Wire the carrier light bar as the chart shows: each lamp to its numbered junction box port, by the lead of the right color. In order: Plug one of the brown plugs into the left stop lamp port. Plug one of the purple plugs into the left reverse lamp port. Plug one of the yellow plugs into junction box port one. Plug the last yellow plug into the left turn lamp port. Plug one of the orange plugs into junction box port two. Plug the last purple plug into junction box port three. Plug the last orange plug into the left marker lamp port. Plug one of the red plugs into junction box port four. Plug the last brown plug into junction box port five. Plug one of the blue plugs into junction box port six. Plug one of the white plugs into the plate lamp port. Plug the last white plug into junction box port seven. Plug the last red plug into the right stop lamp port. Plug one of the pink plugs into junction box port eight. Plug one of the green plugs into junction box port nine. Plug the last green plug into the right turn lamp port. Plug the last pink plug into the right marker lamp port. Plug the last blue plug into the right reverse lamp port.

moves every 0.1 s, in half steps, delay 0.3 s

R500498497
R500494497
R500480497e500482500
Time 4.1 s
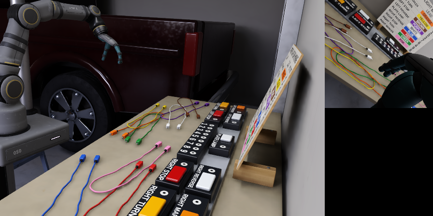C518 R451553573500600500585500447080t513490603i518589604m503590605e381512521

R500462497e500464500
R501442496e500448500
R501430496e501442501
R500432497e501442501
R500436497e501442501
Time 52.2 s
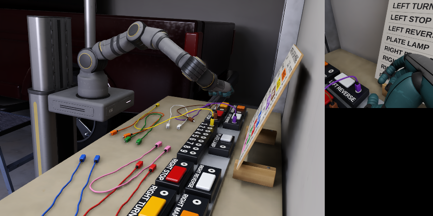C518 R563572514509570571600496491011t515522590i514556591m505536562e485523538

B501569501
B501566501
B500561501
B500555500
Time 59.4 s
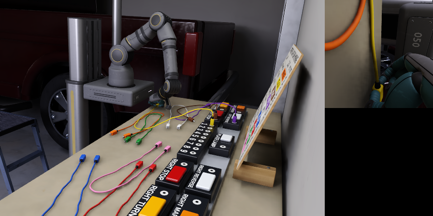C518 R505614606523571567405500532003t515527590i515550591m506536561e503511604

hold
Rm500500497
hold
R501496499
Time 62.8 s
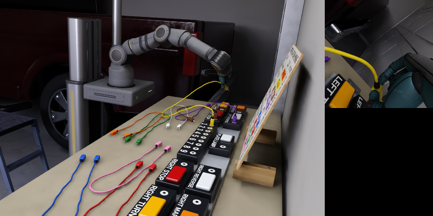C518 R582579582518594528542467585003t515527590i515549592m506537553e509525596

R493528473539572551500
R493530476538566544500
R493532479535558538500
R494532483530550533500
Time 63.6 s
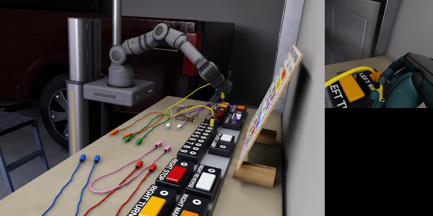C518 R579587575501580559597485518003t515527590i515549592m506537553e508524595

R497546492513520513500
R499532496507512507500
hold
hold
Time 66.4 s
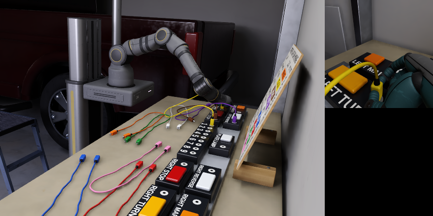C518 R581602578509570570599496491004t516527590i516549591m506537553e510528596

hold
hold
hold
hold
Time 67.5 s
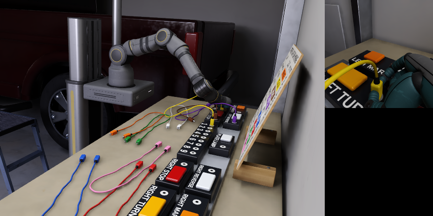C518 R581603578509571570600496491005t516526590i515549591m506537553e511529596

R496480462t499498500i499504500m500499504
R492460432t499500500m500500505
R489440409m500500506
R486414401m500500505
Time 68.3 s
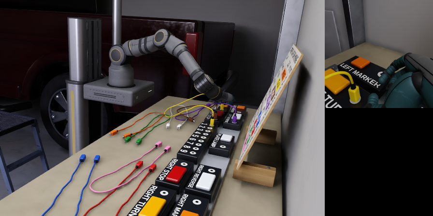C518 R580595566509571570600496491011t515523590i514556591m506537559e508530590

R413416440453536476500
R377452433436546476500
R353476426427550480500
R338494421422550490500
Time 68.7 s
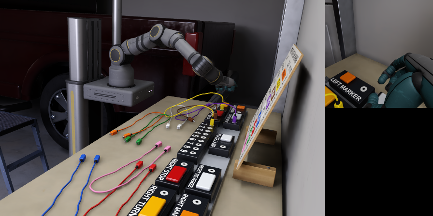C518 R576575555515574566599492487011t515523590i514556591m506537562e503523589

R332506419424550500500
R333514417426548511500
R335522416429548519500
R336528417433548529500
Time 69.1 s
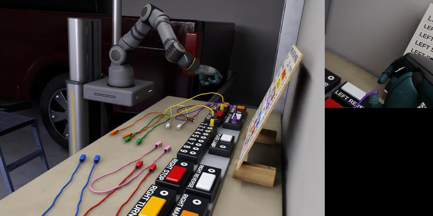C518 R557569543538588529591472469011t515523590i514556591m506537562e490502600

R338534416438548536500
R339542417443546542500e489492511
R343550416449546548500e525508503
R352558422456544552500e562526495
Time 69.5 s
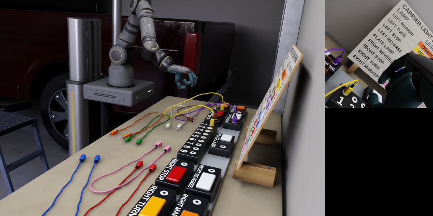C518 R531572528534593484583463459011t515523590i514556591m506537562e478493606

R360564424462544555500e595548488
R377568433467540555500
R393570437474538554500
R411578447480534548500
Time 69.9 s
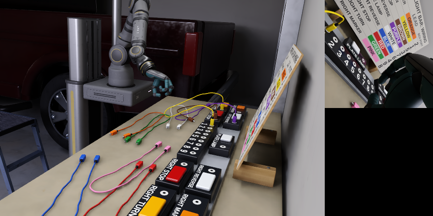C518 R506579515505588454580469448011t515523590i514556591m506537562e478493607

R425588453486530545500
R442594464490522535500
R458590474493516524500
R475566483496508513500
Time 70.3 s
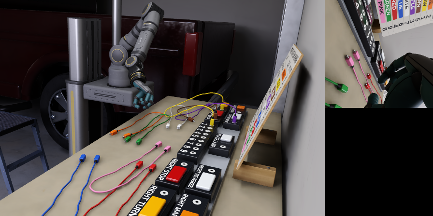C518 R486590506471578445575482436011t515523590i514556591m506537562e496504603

R486540491
hold
hold
hold
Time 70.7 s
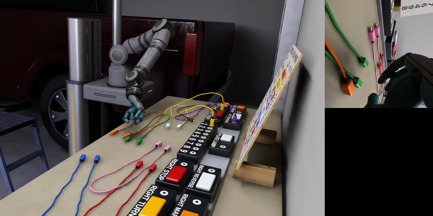C518 R478603501454570446570491429011t515523590i514556591m506537562e508521598

hold
hold
hold
R500518500504490499500
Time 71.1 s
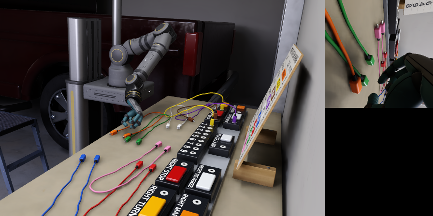C518 R477605501453569445569491429011t515523590i514556591m506537562e509524597

R501534501506482497500
R499548501507480496500
R499548501
R499536501e506530483
Re507522493
hold
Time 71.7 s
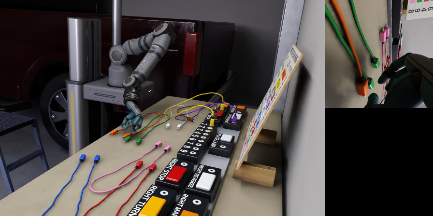C518 R477609501457571444574492433011t515523590i514556591m506537562e508525594

hold
hold
hold
Rt500505500i501496500
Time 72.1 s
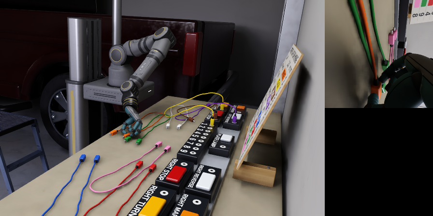C518 R477613501459572443576492435011t515523590i514556591m506537562e508529592

hold
Ri501496500
Ri500496500
Ri500496500
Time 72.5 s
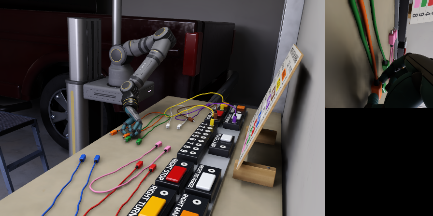C518 R477613501460572443576492435010t515523590i515556591m506537562e508529592

Rt500498500i499500500
Rt500505497i501493497m500500499
Rt502513493i503487492m500500497
Rt502518490i504482489
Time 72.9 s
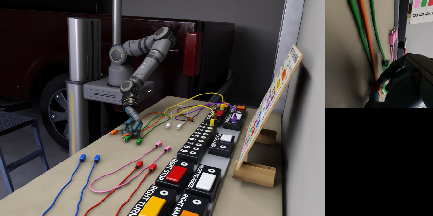C518 R477613501460572443576492435004t515527590i515551592m506537562e508529592

Rm500500497
Rt502518490m500500497
hold
Ri504483489m500500497
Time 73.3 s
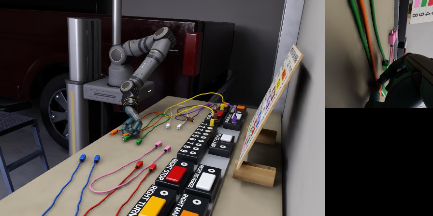C518 R477613501460572443576492435003t515527590i515550591m506537560e508529592

Ri504482489
hold
R501502499t502519489i504482488m500500498
hold
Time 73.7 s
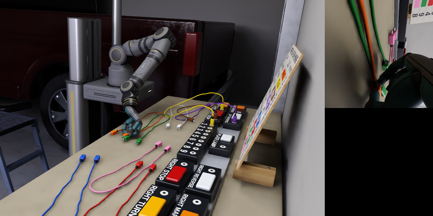C518 R477613501460572443576492435003t515528590i515550591m506537557e508529592

R501490499
R503472500m500501498
R510446501501500493500
R520424503503504480500
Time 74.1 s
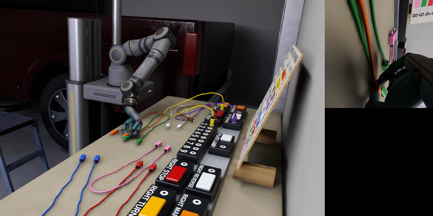C518 R477613501459572443576492435003t515528590i515550592m506537554e509529592

R527418504506506472500
R531426503507506468500
R528446503507506473500
R518468501504504482500
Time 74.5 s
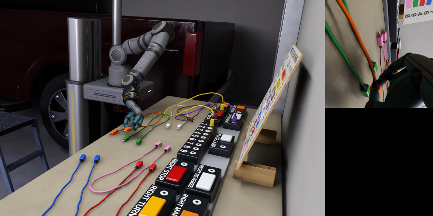C518 R479605502463574444575488435003t515528591i515550592m506538553e506522594

hold
R503494500501500496500
hold
hold
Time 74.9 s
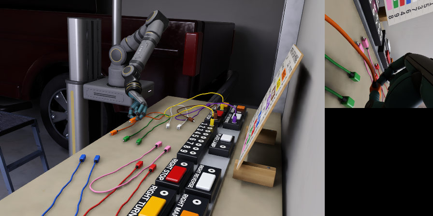C518 R483597502472580448571480432003t515528591i515550592m506538553e499511596

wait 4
R501500501
hold
hold
hold
R508484500501502493500
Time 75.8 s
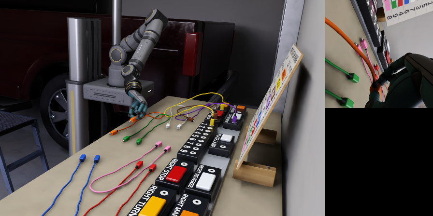C518 R483597502473581448571480432003t515527591i515550592m506538553e498510596

R518468501504502484500
R533454504509506472500
R547450507514506460500
R564454510519510453500
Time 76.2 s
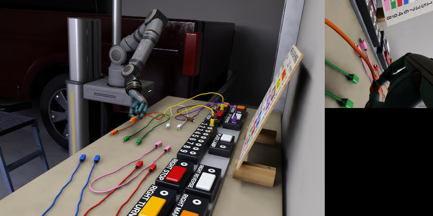C518 R484596502474582448570479432003t515527591i515550592m506538553e498510596

R578458513523510446500
R600466516530512439500
R620472519537514432500
R644480523547516425500
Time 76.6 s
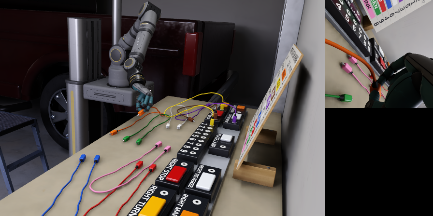C518 R492589504489589455562471427003t515527591i515550592m506538553e490502598

R658490526553518422500e490506479
R658502526555518425500
R646512525555516434500
R627520520553514442500
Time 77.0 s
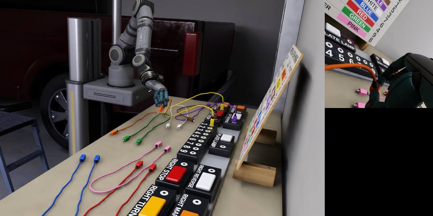C518 R512586507520594473544466417003t515527591i515550592m506538553e483498598

R607526517548512452500
R592536516545512458500
R579544515540510463500
R564550510535508470500
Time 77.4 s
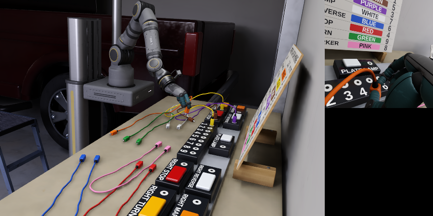C518 R535587511551586495526479406003t515527591i515550592m506538553e483501593

R549552507527506479500
R531538506517504486500
R517522503
hold
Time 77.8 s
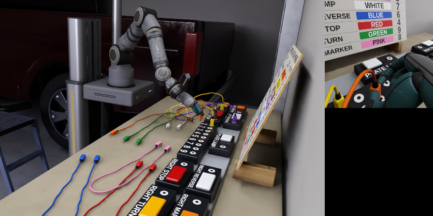C518 R548594514567574509519495402003t515527591i515550592m506538553e486507586

hold
hold
R513500496
R525500494497500500500
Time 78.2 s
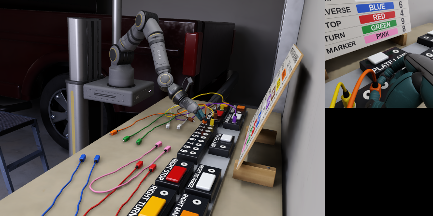C518 R551597514570570512517500402003t515527591i515550592m506538553e488511583

R533502493494500500500
R530506493492500500500
R520506494
R510506496
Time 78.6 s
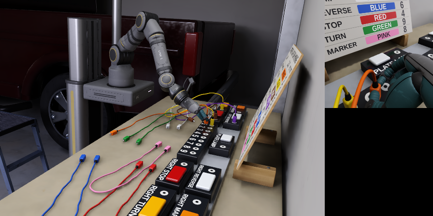C518 R553597514570570512517499402003t515527591i515550592m506538553e488512583

R506508497
R503510497
R501512496
R500512497
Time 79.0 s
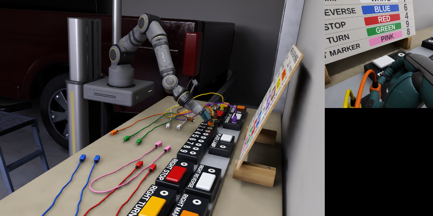C518 R556598513570570510517496402003t515527591i515550592m506538553e491514583

R500512497
R501514499
R501514499
R501516499
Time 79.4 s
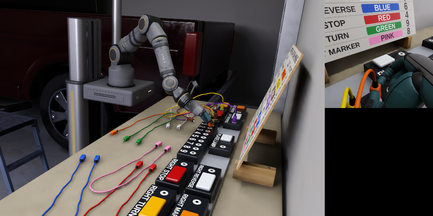C518 R556600512570570509517496402003t515527591i515550592m506538553e491515583

R500518500
R501520501
R501522501
R504524501
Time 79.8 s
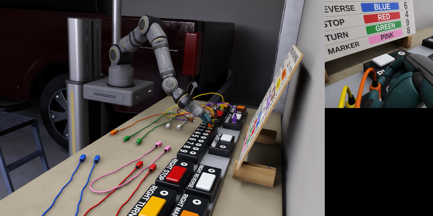C518 R556600512571570509517496402003t516527590i515549592m506538553e492516582

R503524500
R501526501
R501524501
R501522501
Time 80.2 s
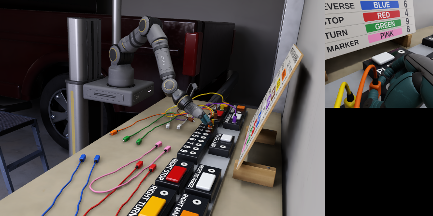C518 R556602512571570509517495402003t517527590i515549591m506538553e492516582

hold
hold
hold
R500508500t499511495i502490495
R500500500t499500500i500499500e504498507
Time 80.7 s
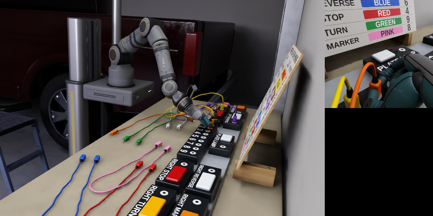C518 R556603512571570509517495402003t517527590i515549591m506538553e493518581

R501498499t500499500i500501500e504496507
R503496500t500498500i499502500e503496506
R501496501t499498500i499503500
R499494501t499497501i499503500
R486488497t498495500i499505500m500499503
R467480496t498498500m500500505
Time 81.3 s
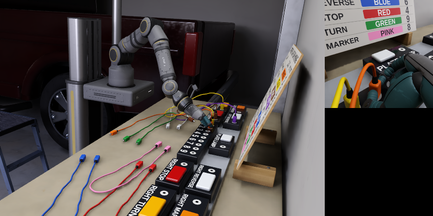C518 R556603512570571509517496402006t518526590i516550591m506538553e493517582

R439466490m500500505
R417450487m500500505
R407432485t499500500m500500504
R408416487t499500500m500499504
